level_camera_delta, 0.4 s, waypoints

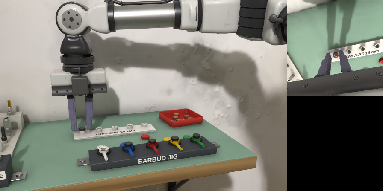R -138 213 565, -1 100 0, 96 1 27, 22. Camera 240, 0 25 97, 100 0 0

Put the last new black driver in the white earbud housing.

R503500498500500501500
